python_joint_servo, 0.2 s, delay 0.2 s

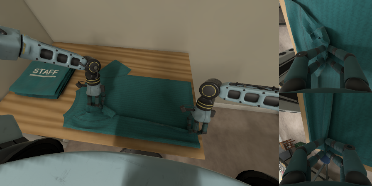R joints 92 57 -120 116 104 -80 53, 282 -227 828, -51 0 -86, 86 0 -51, 1, tips 19 -10 129, 19 7 128, -19 9 129, -19 -10 130. L joints -62 138 27 107 -58 63 36, 347 266 829, -41 0 -91, 91 0 -41, 2, tips 19 10 129, 19 -8 129, -19 -9 129, -19 9 129. Torso joints 679. Base. Head 8 58. Camera 121 10 1365, 52 7 -85, 14 -99 0
right.servo_j([1.604, 0.995, -2.103, 2.031, 1.815, -1.403, 0.933])
right.gripper.move(0.001)
right.move_thumb(0.019, -0.010, 0.129)
right.move_index(0.019, 0.007, 0.128)
right.move_middle(-0.019, 0.009, 0.129)
right.move_ring(-0.019, -0.010, 0.130)
left.servo_j([-1.089, 2.413, 0.479, 1.859, -1.005, 1.092, 0.622])
left.gripper.move(0.002)
left.move_thumb(0.019, 0.010, 0.129)
left.move_index(0.019, -0.008, 0.129)
left.move_middle(-0.019, -0.009, 0.129)
left.move_ring(-0.019, 0.009, 0.129)
torso.move(0.679)
base.move(0.000, 0.000, 0.000)
head.move(0.140, 1.012)

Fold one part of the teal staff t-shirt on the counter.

right.servo_j([1.622, 1.027, -2.101, 2.079, 1.757, -1.378, 0.963])
right.gripper.move(0.029)
right.move_thumb(0.019, -0.023, 0.131)
right.move_index(0.019, 0.023, 0.130)
right.move_middle(-0.019, 0.023, 0.131)
right.move_ring(-0.019, -0.023, 0.132)
left.servo_j([-1.050, 2.400, 0.457, 1.905, -1.057, 1.036, 0.662])
left.gripper.move(0.029)
left.move_thumb(0.019, 0.023, 0.131)
left.move_index(0.019, -0.023, 0.131)
left.move_middle(-0.019, -0.023, 0.131)
left.move_ring(-0.019, 0.023, 0.131)
head.move(0.142, 1.012)
